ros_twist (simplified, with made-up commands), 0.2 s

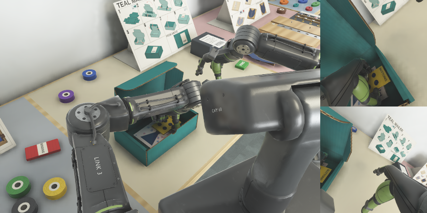R 517 -284 119, 0 0 -100, 100 6 0, 96, tips 15 -12 123, 24 105 124, 7 106 125, -10 40 66, -21 39 60. L 482 -97 13, 0 0 -100, -95 -31 1, 32, tips 15 -15 108, 16 -78 108, 6 -45 63, -10 -43 56, -22 -42 51. Base. Camera -105 245 669, 67 -36 -65, -46 -89 2

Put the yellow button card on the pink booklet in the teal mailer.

right_twist: {linear: {x: 0.000, y: 0.000, z: 0.000}, angular: {x: 0.00, y: 0.00, z: 0.00}}
right_gripper: {position: 0.096}
right_thumb: {thumb_x: 0.000, thumb_y: 0.000, thumb_z: 0.000}
right_index: {index_x: 0.000, index_y: 0.000, index_z: 0.000}
right_middle: {middle_x: 0.000, middle_y: 0.000, middle_z: 0.000}
right_ring: {ring_x: 0.000, ring_y: 0.000, ring_z: 0.000}
right_little: {little_x: 0.000, little_y: 0.000, little_z: 0.000}
left_twist: {linear: {x: 0.002, y: 0.003, z: 0.010}, angular: {x: 0.00, y: 0.00, z: 0.00}}
left_gripper: {position: 0.016}
left_thumb: {thumb_x: 0.003, thumb_y: 0.029, thumb_z: 0.006}
left_index: {index_x: -0.005, index_y: -0.024, index_z: 0.007}
left_middle: {middle_x: 0.000, middle_y: 0.000, middle_z: 0.000}
left_ring: {ring_x: 0.000, ring_y: 0.000, ring_z: 0.000}
left_little: {little_x: 0.000, little_y: 0.000, little_z: 0.000}
cmd_vel: {linear: {x: 0.000, y: 0.000}, angular: {z: 0.00}}
